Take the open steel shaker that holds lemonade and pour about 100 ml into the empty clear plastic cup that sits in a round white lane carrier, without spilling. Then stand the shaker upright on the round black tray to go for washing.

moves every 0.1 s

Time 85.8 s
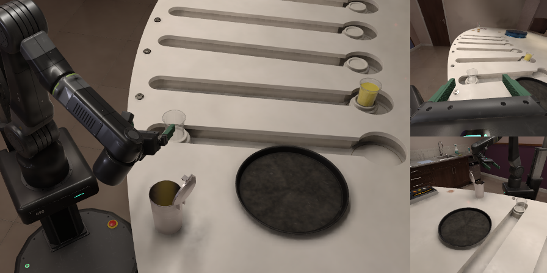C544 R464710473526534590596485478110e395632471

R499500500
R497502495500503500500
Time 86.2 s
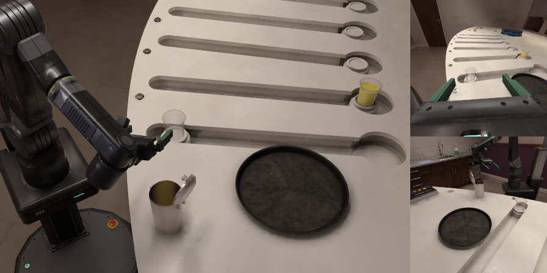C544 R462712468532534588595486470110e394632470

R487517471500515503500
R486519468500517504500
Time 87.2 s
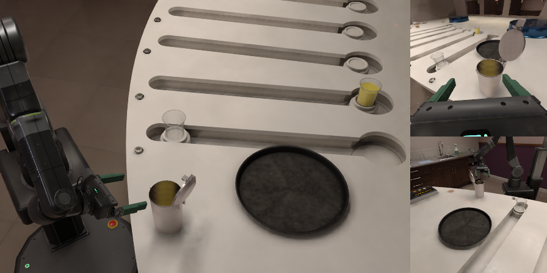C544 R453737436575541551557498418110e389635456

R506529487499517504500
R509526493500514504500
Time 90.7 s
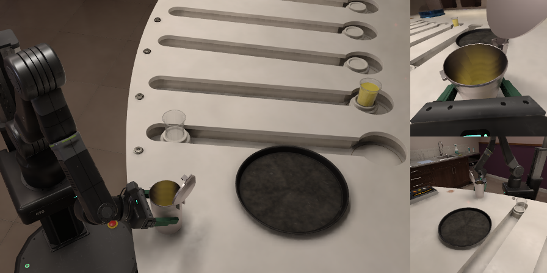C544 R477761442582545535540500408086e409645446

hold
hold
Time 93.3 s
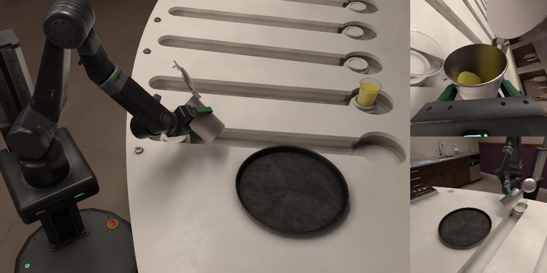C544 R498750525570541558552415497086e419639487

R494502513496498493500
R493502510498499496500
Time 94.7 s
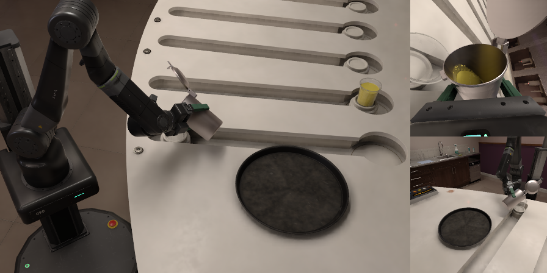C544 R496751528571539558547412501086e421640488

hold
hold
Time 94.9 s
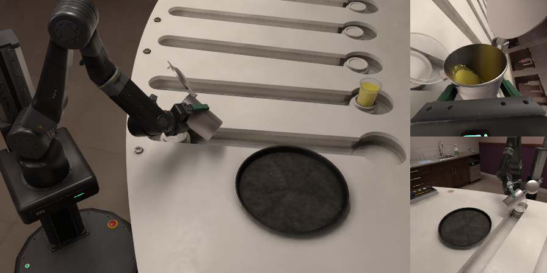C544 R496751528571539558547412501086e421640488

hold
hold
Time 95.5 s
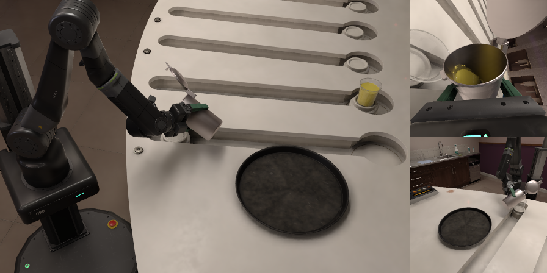C544 R496751528574537557542409504086e421640488

R497498497498500495500
R497499497498500496500
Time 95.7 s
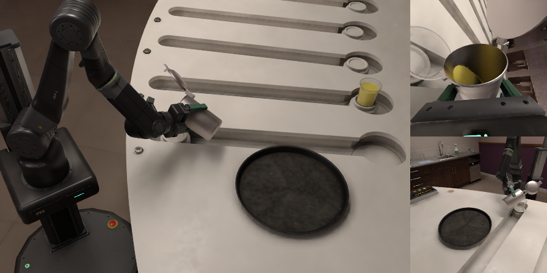C544 R495751527575535556539408505086e422641487

R498499497498500497500
R499498498499500497500
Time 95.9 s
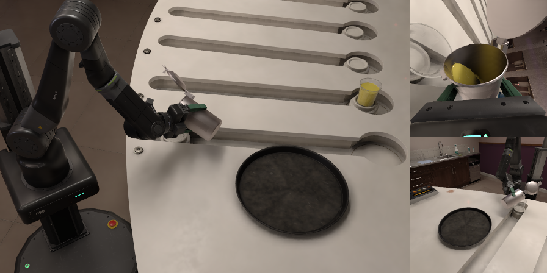C544 R495751526576534556537407507086e422641487

R499498500499500497500
R498497500499500498500
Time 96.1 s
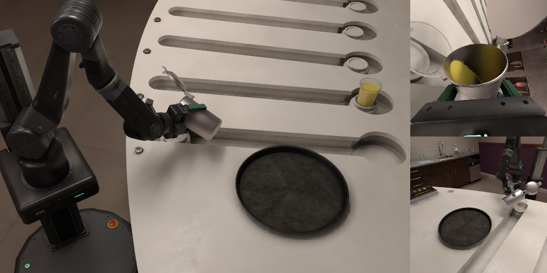C544 R495751526576533556535407507086e423641486

R498497500499500498500
R498497500499500497500
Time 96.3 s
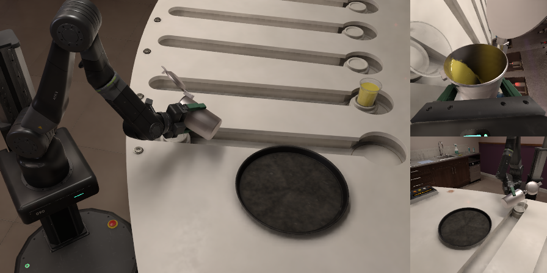C544 R495750526577533555534406508086e422641486

R498498501499500497500
R498498500499500498500
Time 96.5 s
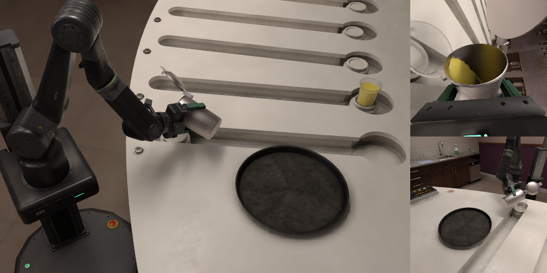C544 R495750527577532555532406509086e423641486

R499497500499500498500
R499497500499500497500
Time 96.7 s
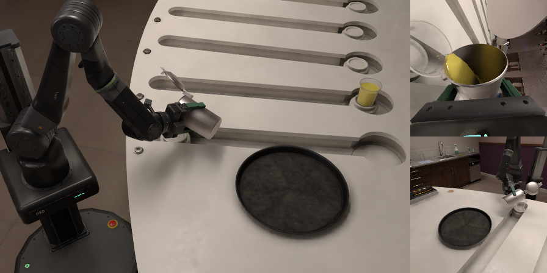C544 R495750527578531555531405510086e423641486

R498497500499500497500
R498497500499500497500
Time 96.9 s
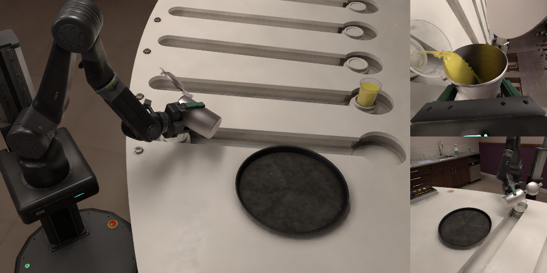C544 R495749527579530554529405511086e423641486

R498497500499500497500
R498498500499500498500
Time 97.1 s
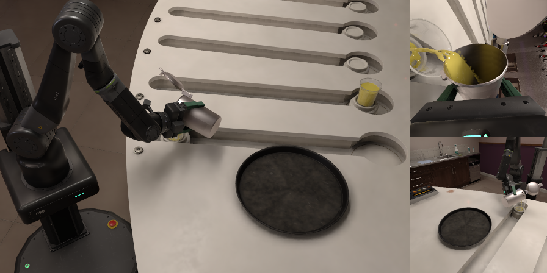C544 R494749527579529554527404512086e423642486

R498498500499500498500
R498498500499500498500
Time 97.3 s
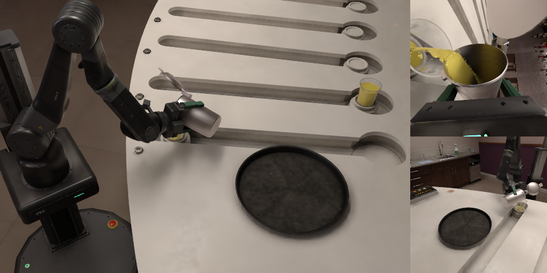C544 R494749527580528554525404513086e424642486

R498498500499500497500
R499497500499500497500
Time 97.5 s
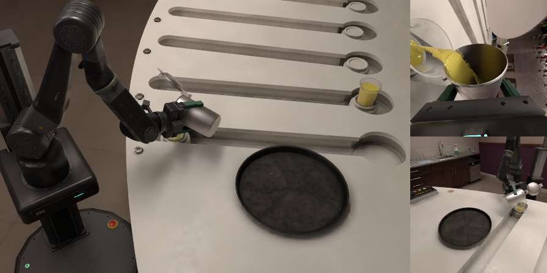C544 R494749527580527553523404514086e424642486

R499497500499500498500
R498497500499500498500
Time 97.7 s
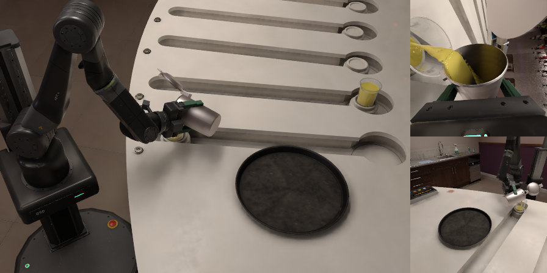C544 R494748527580527553522404515086e424642486

R498498500499500497500
R498498500499500497500
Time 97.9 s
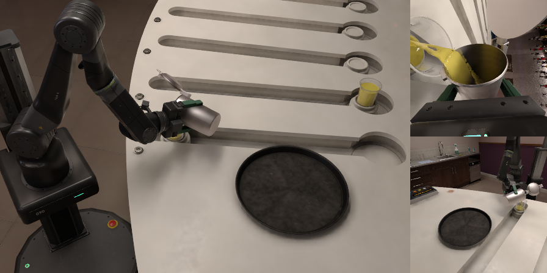C544 R494748527581525553520403516086e424642486

R498498500499500498500
R498498500499500499500
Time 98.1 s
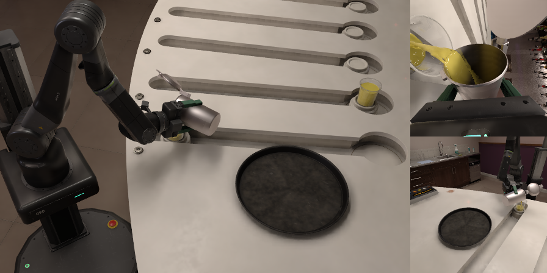C544 R494748527581525552519403517086e425642486

hold
hold
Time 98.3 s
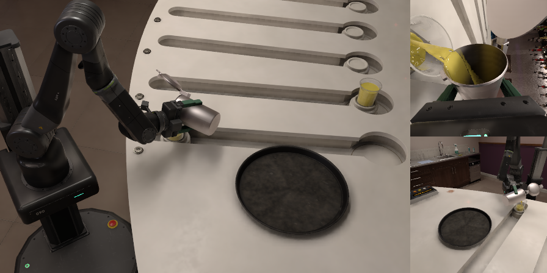C544 R494748527581525552519403517086e424642486

hold
hold
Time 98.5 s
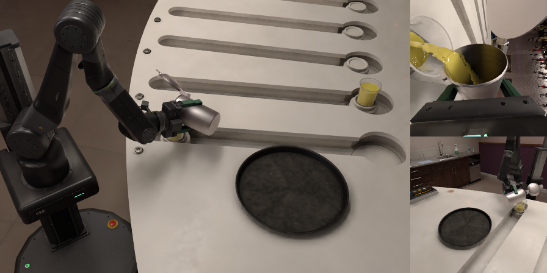C544 R494748527581525552519403517086e424642486

hold
hold
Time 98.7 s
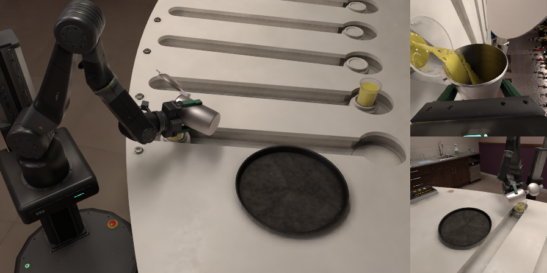C544 R494748527581525552519403517086e424642486

hold
hold
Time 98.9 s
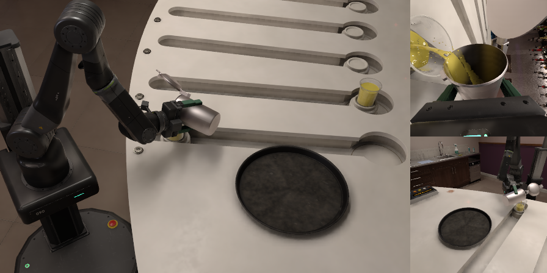C544 R494748527581525552519403517086e424642486

hold
hold
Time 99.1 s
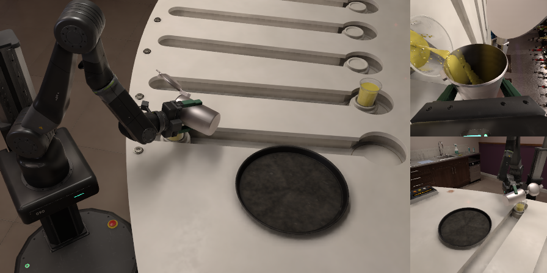C544 R494748527581525552519403517086e424642486

hold
hold
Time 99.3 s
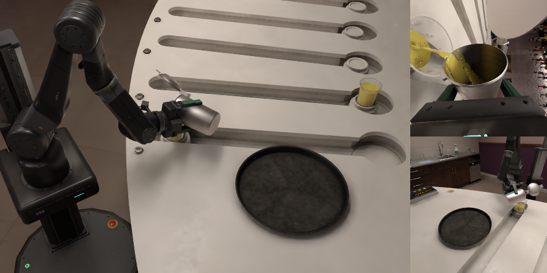C544 R494748527581525552519403517086e424642486

hold
R500501499502500503500
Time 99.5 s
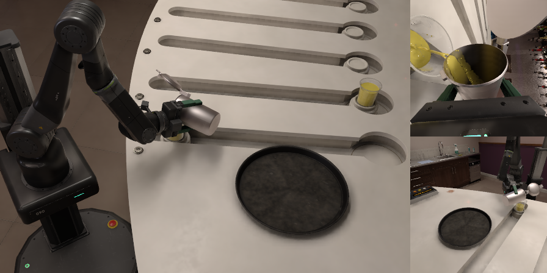C544 R494748527581526552520403517086e424642486

R501503499505500507500
R502504498507500511500
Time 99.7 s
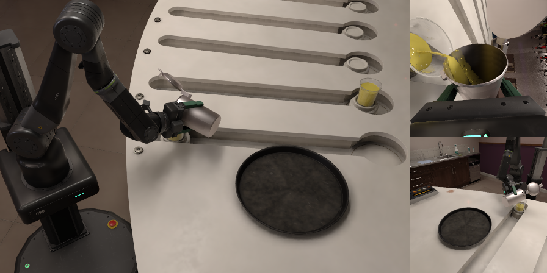C544 R494749527579529554526404512086e424642486

R502505498509500514500
R502502497509500515500
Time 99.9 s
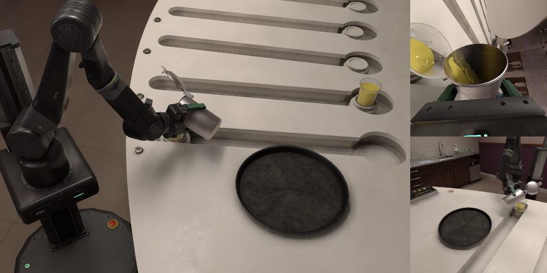C544 R495751527575534556538407506086e423641486

R503498497509500515500
R505496495509501515500
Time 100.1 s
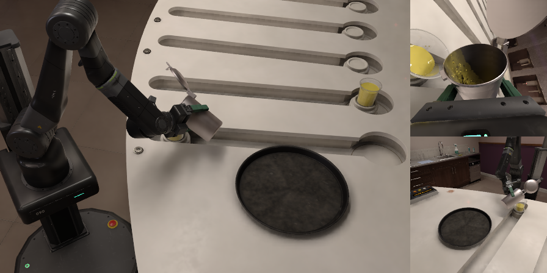C544 R496750526571539559548412500086e420640487

R508495494509502515500
R510494492509503514500
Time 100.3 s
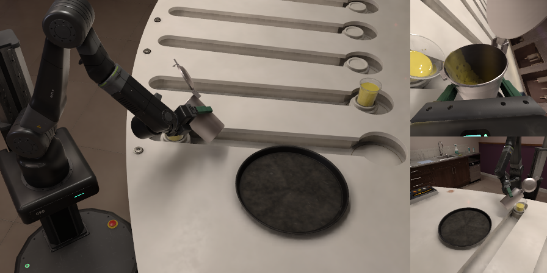C544 R498749524567543560558419493086e418639487

R512495490509503514500
R514495488510504514500
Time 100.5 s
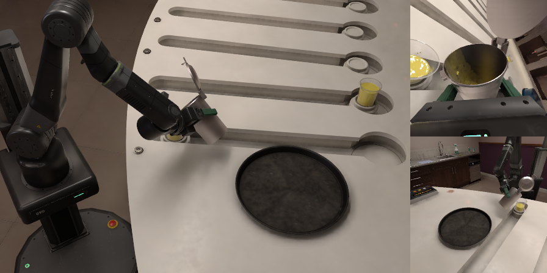C544 R501749522563546562567427486086e418639487

R516495487510505514500
R518495485510506514500
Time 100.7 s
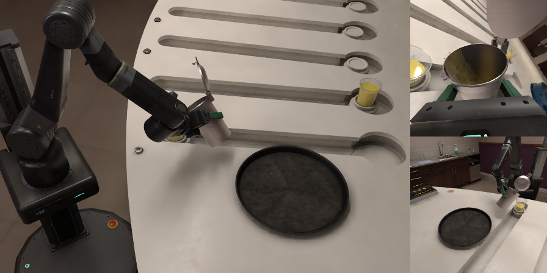C544 R505748519561548563574436478086e419639487

R520496484510506513500
R522496484510506512500
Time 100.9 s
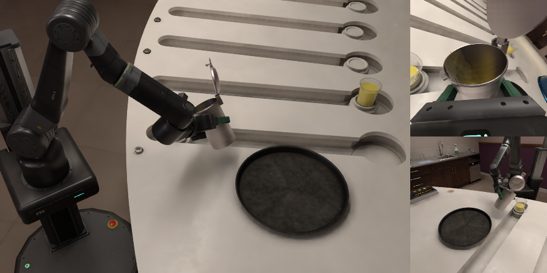C544 R510747515558550564579446470086e421640486

R523496482511506513500
R524496481511506513500
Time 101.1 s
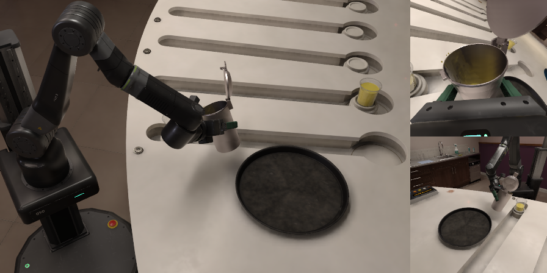C544 R516747511556551566583458463086e424642484

R526496480511506512500
R528496479511506511500
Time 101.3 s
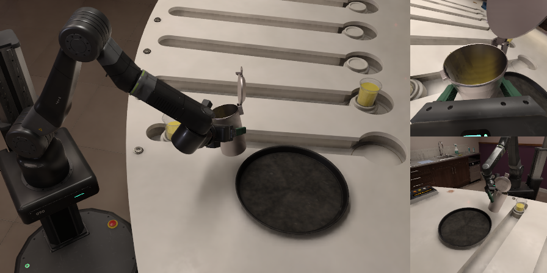C544 R522746507554550568584469456086e428645482

R528497478512506511500
R529498477512507510500
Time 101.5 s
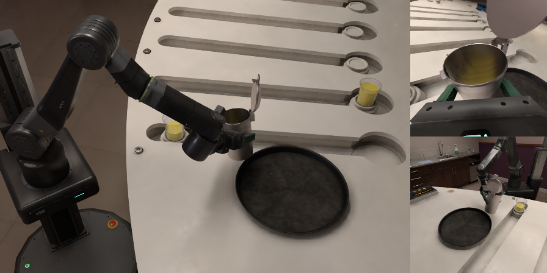C544 R529746502552549570584481450086e433648479

R531498477512507510500
R534499475510508508500
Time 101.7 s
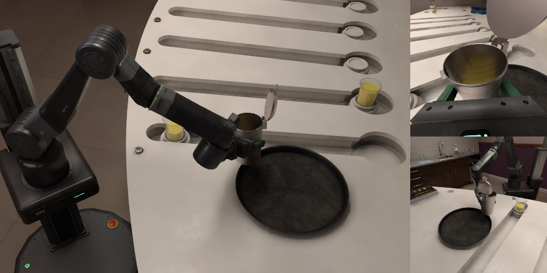C544 R536746497552547571583493444086e438653476

R536500472508509506500
R538502469505510503500
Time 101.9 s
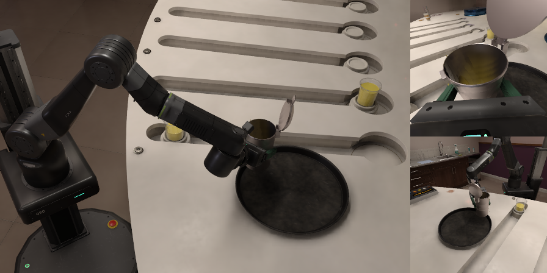C544 R545746490555546570579500438086e443657473

R540504469501510500500
R540508469500509499500
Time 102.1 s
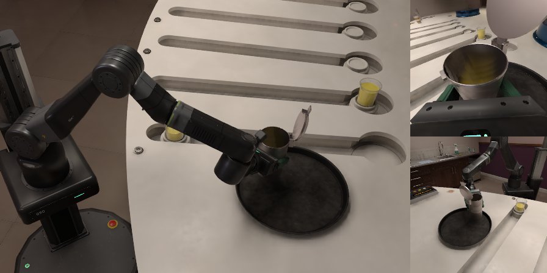C544 R555748483560546566574500433086e447662470

R537512471500508499500
R527517479
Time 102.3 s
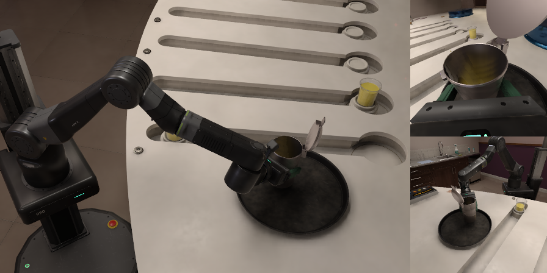C544 R563752477563545563571501429086e452669467

R515519488499502499500
R506516494
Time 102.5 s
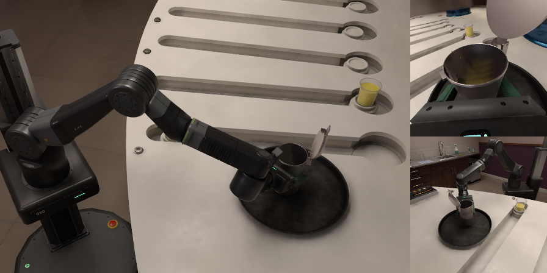C544 R566757475563546562570500429086e455674466

R501511498
R499507500
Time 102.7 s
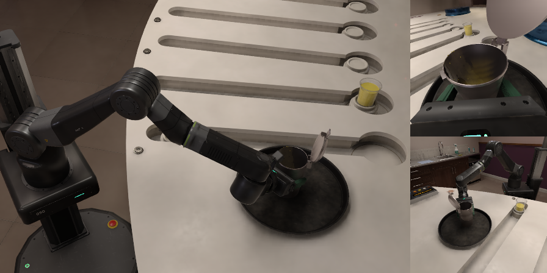C544 R566759475564546562570500428086e456676465

R499503500
hold
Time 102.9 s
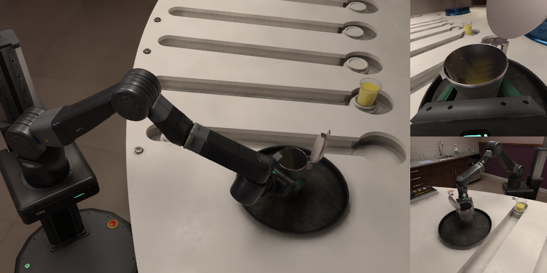C544 R566760475564546562570500428086e457676465

R498499501
hold
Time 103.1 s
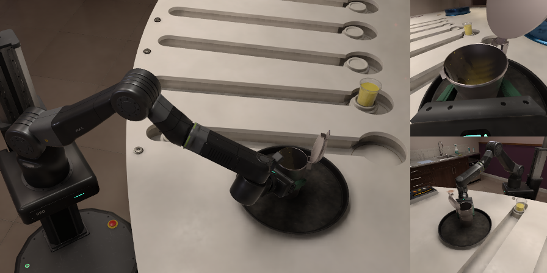C544 R566760475564545562570500428086e457676465

hold
R499500500500500500524
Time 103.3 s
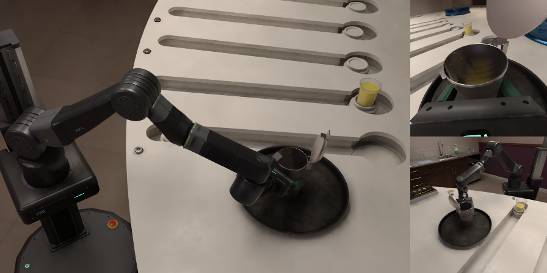C544 R566760475564545562570500428086e457676465

hold
hold
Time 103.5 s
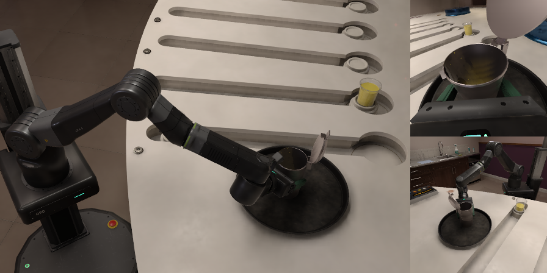C544 R566760475564545562570500428088e457677465

hold
hold
